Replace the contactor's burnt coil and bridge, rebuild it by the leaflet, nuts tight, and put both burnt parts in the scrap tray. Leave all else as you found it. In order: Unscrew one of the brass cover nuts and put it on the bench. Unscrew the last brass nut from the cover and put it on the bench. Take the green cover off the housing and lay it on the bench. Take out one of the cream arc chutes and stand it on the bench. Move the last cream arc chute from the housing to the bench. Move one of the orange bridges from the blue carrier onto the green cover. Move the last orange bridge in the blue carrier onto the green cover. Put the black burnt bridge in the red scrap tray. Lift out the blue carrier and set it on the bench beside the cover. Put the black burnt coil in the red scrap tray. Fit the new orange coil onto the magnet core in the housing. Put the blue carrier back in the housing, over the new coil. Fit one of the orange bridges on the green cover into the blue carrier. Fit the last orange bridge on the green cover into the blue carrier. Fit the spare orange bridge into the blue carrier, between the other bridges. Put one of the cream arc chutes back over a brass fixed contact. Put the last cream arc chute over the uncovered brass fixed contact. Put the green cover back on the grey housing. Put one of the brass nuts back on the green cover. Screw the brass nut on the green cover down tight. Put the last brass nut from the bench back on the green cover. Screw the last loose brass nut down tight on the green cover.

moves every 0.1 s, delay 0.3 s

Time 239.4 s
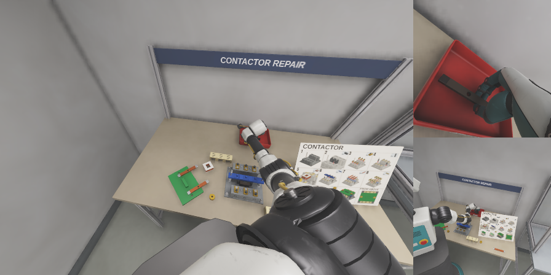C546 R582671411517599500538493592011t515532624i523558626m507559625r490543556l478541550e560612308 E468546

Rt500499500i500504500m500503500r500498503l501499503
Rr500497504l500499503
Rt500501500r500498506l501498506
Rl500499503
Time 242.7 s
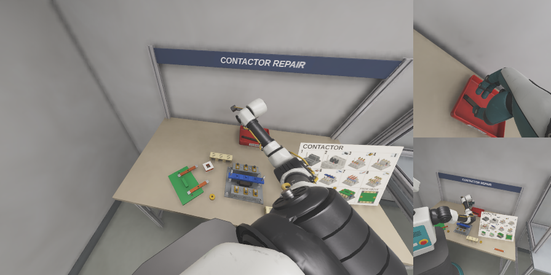C546 R557640407500600500520500598021t515529624i524565626m507565625r490540566l479539559e572608306 E468546

B502509489
B505519478
B507530466
B509540454
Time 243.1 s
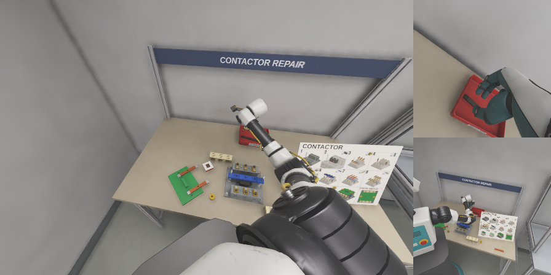C546 R557640407500600500520500598021t515529624i524565626m507565625r490540566l479539559e571607306 E468546

B512548444
B515555435
B517560428
B518564423
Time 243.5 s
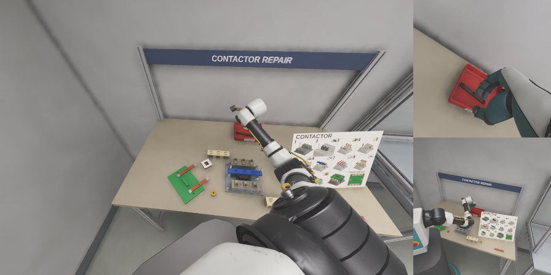C546 R556640407500600500520500598021t515529624i524565626m507565625r490540566l479539559e571608308 E468546

B519568419
B519569419
B519567420
B519565422
